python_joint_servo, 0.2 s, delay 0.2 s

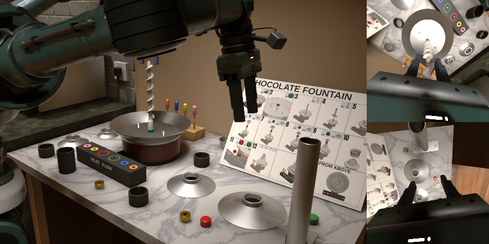R joints 133 69 -126 104 -86 94 96, 431 -415 282, 7 -18 -98, -92 -40 1, 63. L joints 121 18 -110 83 -59 86 -81, 482 62 320, -1 0 -100, -66 75 0, 37. Torso joints 499. Base. Camera -63 -882 487, 55 77 -32, 81 -58 1
right.servo_j([2.327, 1.206, -2.197, 1.817, -1.498, 1.635, 1.682])
right.gripper.move(0.063)
left.servo_j([2.107, 0.318, -1.916, 1.445, -1.038, 1.495, -1.408])
left.gripper.move(0.037)
torso.move(0.499)
base.move(0.000, 0.000, 0.000)

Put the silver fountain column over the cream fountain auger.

right.servo_j([2.291, 1.170, -2.236, 1.618, -1.684, 1.625, 1.684])
left.servo_j([2.169, 0.408, -1.873, 1.504, -0.923, 1.559, -1.426])
left.gripper.move(0.046)
